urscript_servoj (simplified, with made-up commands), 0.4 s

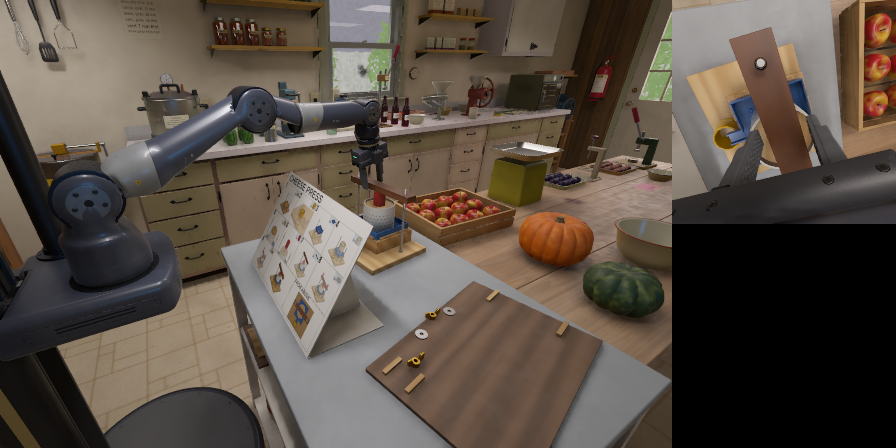R joints -5 74 16 2 78 89, 779 79 213, 20 6 -98, 98 9 20, 51. Torso joints 577. Base. Camera 201 -735 541, 43 79 -43, 88 -48 -1
servoj([-0.0953, 1.2856, 0.2868, 0.0432, 1.3658, 1.5609])
rq_move(136)
set_torso([0.577])
set_base([0.000, 0.000, 0.0000])

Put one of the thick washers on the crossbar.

servoj([-0.0916, 1.2686, 0.2679, 0.0430, 1.4018, 1.5588])
rq_move(164)
set_base([0.000, 0.000, 0.0001])
